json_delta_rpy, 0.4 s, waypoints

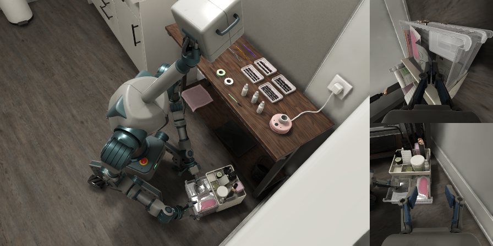R 477 -145 297, 59 57 -57, 70 -71 1, 64. L 420 48 151, 62 -44 -65, -46 46 -76, 1. Base. Camera 535 -558 1772, -20 51 -84, 91 41 3

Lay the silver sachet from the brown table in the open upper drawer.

{"right": {"position": {"x": 0.0, "y": -0.1, "z": 0.1}}, "left": {"position": {"x": -3.9, "y": 5.4, "z": -11.1}, "rotation": {"roll": 4.7, "pitch": 5.0, "yaw": -0.1}, "grip": 0.00}}
